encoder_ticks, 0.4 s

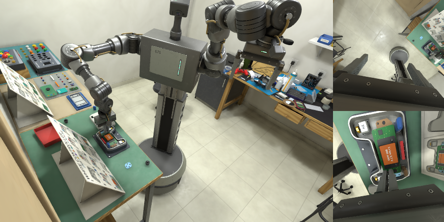R joints 92 28 -118 110 -64 -7 -74, 462 -209 52, 0 0 -100, 90 -45 0, 5. L joints 146 -6 141 61 -80 115 69, 481 412 617, 0 0 -100, 0 -100 0, 110. Torso joints 813. Camera 1126 328 914, -74 -21 -63, -37 92 12
3093,2366,708,3300,1322,1963,1211,5,3710,1983,3649,2737,1140,3357,2835,110,813

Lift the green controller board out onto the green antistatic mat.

3104,2368,713,3309,1314,1971,1218,0,3711,1983,3649,2738,1140,3357,2834,110,813
